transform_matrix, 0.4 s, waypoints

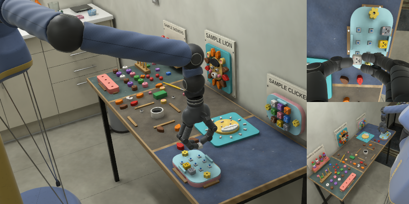R 337 -1012 883, 0 0 -100, -94 35 0, 17, tips 0 -22 159, 15 17 160, -15 17 161. Base. Camera -620 -1881 1735, 59 67 -45, 71 -70 -11
matrix: -0.345 -0.939 -0.004 0.337 -0.939 0.345 0.002 -1.012 0.000 0.004 -1.000 0.883; gripper: 0.017; thumb: 0.000 -0.022 0.159; index: 0.015 0.017 0.160; middle: -0.015 0.017 0.161
base: 0.000 0.000 0.000

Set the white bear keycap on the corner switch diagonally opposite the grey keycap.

matrix: -0.330 -0.944 -0.001 0.336 -0.944 0.330 -0.003 -1.010 0.003 0.000 -1.000 0.854; gripper: 0.002; thumb: 0.000 -0.012 0.154; index: 0.015 0.009 0.157; middle: -0.015 0.009 0.157
